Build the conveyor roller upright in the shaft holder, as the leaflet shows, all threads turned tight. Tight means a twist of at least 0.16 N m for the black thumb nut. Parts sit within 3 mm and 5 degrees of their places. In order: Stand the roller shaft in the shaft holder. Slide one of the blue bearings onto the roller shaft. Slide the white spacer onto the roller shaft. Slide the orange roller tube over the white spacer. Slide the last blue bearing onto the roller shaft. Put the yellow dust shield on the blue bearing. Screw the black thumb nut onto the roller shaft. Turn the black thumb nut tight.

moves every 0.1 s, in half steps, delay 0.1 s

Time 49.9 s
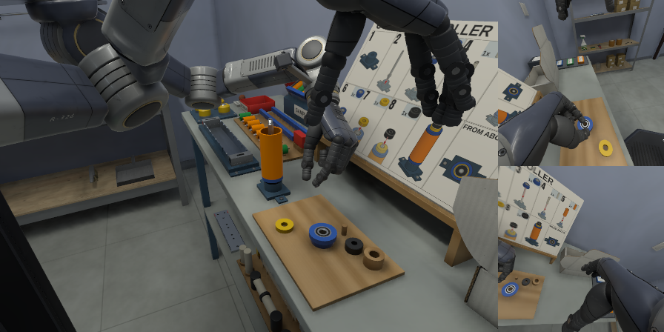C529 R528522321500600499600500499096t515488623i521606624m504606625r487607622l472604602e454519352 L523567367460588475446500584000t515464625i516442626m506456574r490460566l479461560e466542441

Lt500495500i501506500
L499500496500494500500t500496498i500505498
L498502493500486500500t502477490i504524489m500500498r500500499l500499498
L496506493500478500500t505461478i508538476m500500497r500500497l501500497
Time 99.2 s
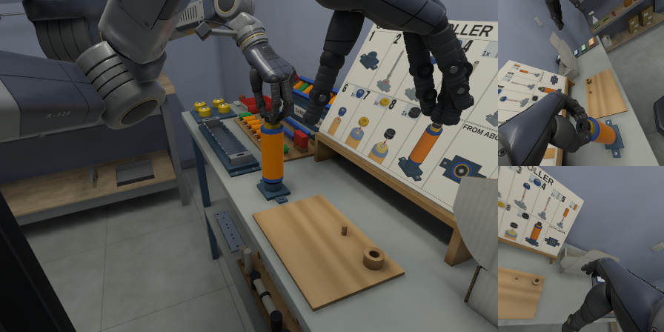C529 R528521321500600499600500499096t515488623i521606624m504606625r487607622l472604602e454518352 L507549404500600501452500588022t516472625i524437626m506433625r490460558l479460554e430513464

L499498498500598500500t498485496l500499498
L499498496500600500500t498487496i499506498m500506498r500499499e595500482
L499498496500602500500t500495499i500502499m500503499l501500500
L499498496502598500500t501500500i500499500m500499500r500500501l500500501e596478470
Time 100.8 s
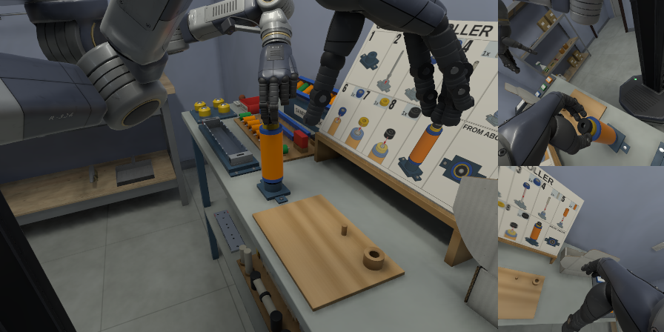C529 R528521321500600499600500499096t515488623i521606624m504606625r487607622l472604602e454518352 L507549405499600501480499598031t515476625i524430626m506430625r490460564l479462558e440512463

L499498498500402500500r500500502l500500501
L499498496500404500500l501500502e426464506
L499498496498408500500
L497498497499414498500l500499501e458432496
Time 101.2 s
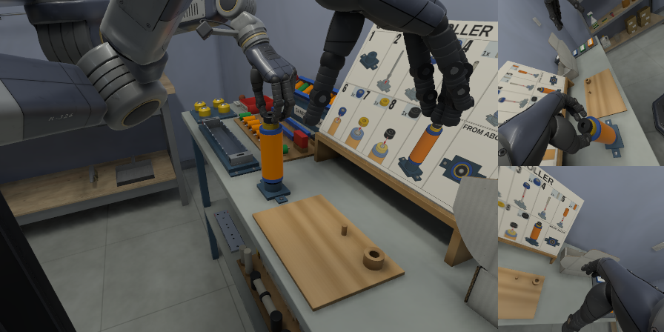C529 R528521321500600499600500499096t515488623i521606624m504606625r487607622l472604602e454518352 L507549404499600500420499561030t515476625i524430626m506430625r490460566l479461559e424503464

L497498497498422500500
L497498495498426500500e506448493
L499500496500424500500e532506504
L499500498500422500500e560550507
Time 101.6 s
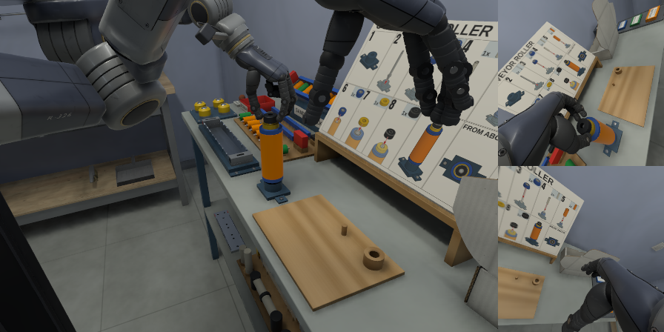C529 R528521321500600499600500499096t515488623i521606624m504606625r487607622l472604602e454518352 L507549404500600500401500515030t515476625i524430626m506430625r490460566l478461560e425494463

L500498500500416500500e591546500
L500498500500410502500
L499500498500404502500
L499500498501402502500e633462455
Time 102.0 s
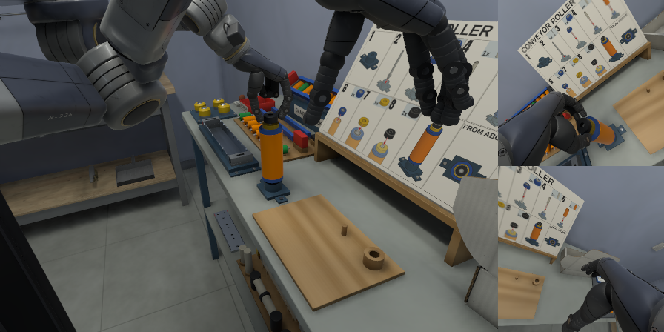C529 R528521321500600499600500499096t515488623i521606624m504606625r487607622l472604602e454518352 L507549404500600499413499450030t515476625i524430626m506430625r490460566l478461560e447498461

L499498498502432500500t500494500i500507500m501505500e588462462
L499498498502508500500
L496498501501570502500t500494500i500507500m500503500
L493498502500594500500t500496499i499502499m500502499e373526539
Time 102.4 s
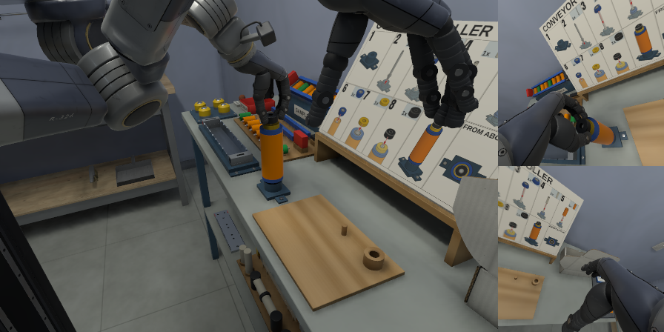C529 R529522321500600499600500499096t515488623i521606624m504606625r487607622l472604602e454518352 L507549404499600500415499448024t515473625i524436626m507432626r490460566l478461560e448495460

L494498500500594498500t500490497i499504498m500505498r500500499l500500499e374522526
L499498498500588498500t500485496i499506498m500508497r500500497l501500497e396520513
L500498498500584500500t499485496i499508498m499509497
L500496498500580500500r500500497l501499497
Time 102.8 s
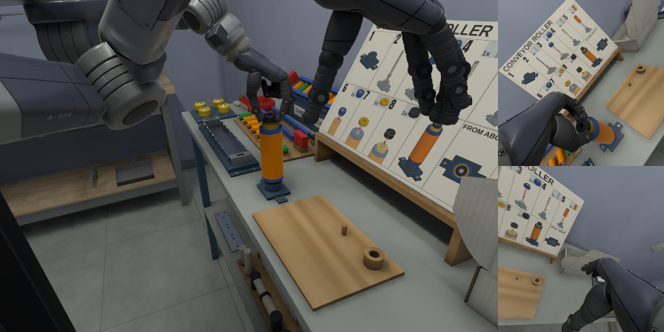C529 R528521321500600499600500499096t515488623i521606624m504606625r487607622l472604602e454518352 L507550404499600500401499513022t517472625i524436626m506433626r490460563l479461557e426500464

L500496500499580498500r500500497
L500496500499582498500t499485495r500500497l500500498
L500496500499590498500t498485495r500500497l500500498e525566498
L500498498500596500500
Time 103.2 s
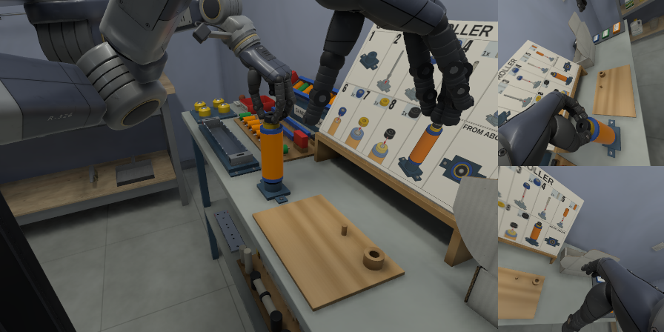C529 R528521321500600499600500499096t515488623i521606624m504606625r487607622l472604602e454518352 L507550404500600500428499569022t516472624i524436626m505433626r490460560l479460554e425511464

L500498498500600500500r500499497l500499498
L500498498500600500500e587516489
L499498496500600500500
L499498496500600500500t498490498i499504499m500505498l500500499e598490479
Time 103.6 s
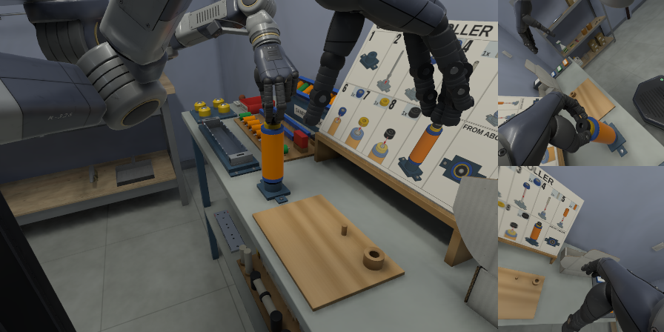C529 R528522321500600499600500499096t515488623i521606624m504606625r487607622l472604602e454518352 L507550404500600500495500600022t516472624i524437625m505433626r491459557l479459552e442517462

L499498496500600500500t500498500i500501500m500501500r500500501l500500501
L499498498502576500500t500501500i500499500m500499500l500500501e569468480
L497498497501500502500t500502500i500497500m500497500e499468504
L497498497501432502500t499503500i500496500m500496500
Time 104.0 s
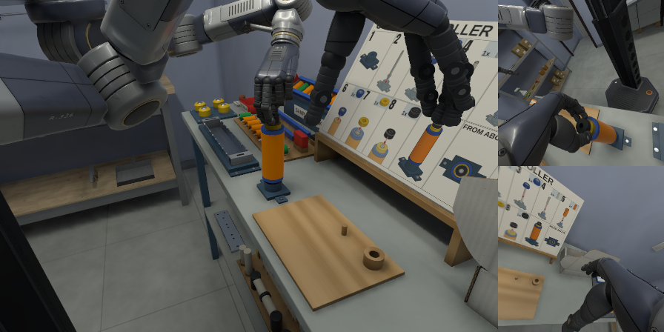C529 R529522321500600499600500499096t515488623i521606624m504606625r487607622l472604602e454518352 L507550404500600500536500593026t517474625i524435626m505431626r491459558l478459553e453511459

L494498499500406500500
L496498501498402500500i500497500m500500499
L499496498498400500500m500501500r500501501l500501501e410494515
L499496496500402500500m500501500r500500502l501501502
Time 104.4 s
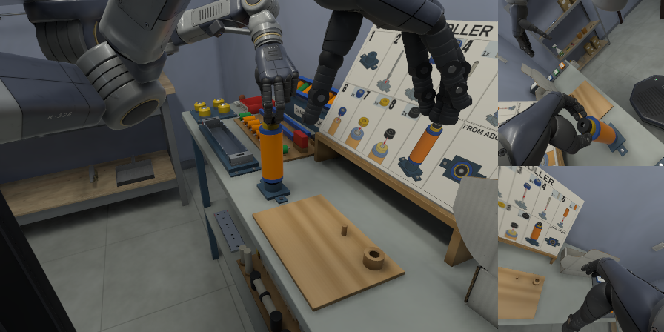C529 R528521321500600499600500499096t515488623i521606624m504606625r487607622l472604602e454518352 L507550405500600500464500593031t516476625i524431626m505429626r491459558l478459553e433512463

L497498495500406500500r500500504l501502503
L497498495498410500500i499500500m501501500l501502503e451448500
L497498497498416500500r499500503l500501502
L497498497500422500500
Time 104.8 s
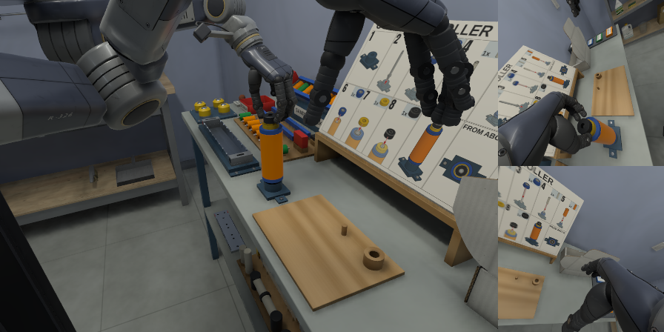C529 R528521321500600499600500499096t515488623i521606624m504606625r487607622l472604602e454518352 L507549404500600500413500549031t516476625i524430626m506430626r490459563l479462557e422501464

L499500496500422500500t499500500r500500502l500500501e520478501
L499500496498420500500r500500502l500500501e549526502
L500498498498416500500r500500502l500500501
L500498500500410502500l500499501
